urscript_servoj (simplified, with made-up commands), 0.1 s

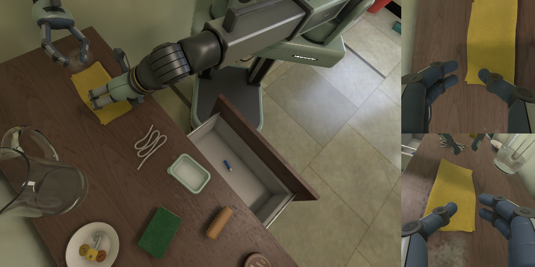R joints 78 89 153 61 -106 -36, 358 -619 290, 76 46 -46, 64 -66 39, 29, tips 0 -24 145, 12 23 147, -12 23 146. L joints -49 96 246 31 -65 -11, 479 -496 296, -3 -68 -73, -60 60 -53, 28, tips 0 23 146, 12 -22 147, -12 -22 146. Torso joints 477. Camera 726 -295 759, -37 10 -92, -7 99 14
right: servoj([1.3540, 1.5592, 0.153, 1.0660, -1.8529, -0.6230])
right: rq_move(196)
right: set_thumb([0.000, -0.024, 0.145])
right: set_index([0.012, 0.023, 0.147])
right: set_middle([-0.012, 0.023, 0.146])
left: servoj([-0.8517, 1.6689, 0.246, 0.5448, -1.1371, -0.1874])
left: rq_move(199)
left: set_thumb([0.000, 0.023, 0.146])
left: set_index([0.012, -0.022, 0.147])
left: set_middle([-0.012, -0.022, 0.146])
set_torso([0.477])

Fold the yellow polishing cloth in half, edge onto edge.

right: servoj([1.3335, 1.5889, 0.121, 1.0034, -1.7424, -0.4396])
right: rq_move(104)
right: set_thumb([0.000, -0.049, 0.145])
right: set_index([0.012, 0.048, 0.147])
right: set_middle([-0.012, 0.048, 0.146])
left: servoj([-0.8240, 1.6743, 0.197, 0.6283, -1.0893, -0.3025])
left: rq_move(186)
left: set_thumb([0.000, 0.026, 0.146])
left: set_index([0.012, -0.025, 0.147])
left: set_middle([-0.012, -0.025, 0.146])
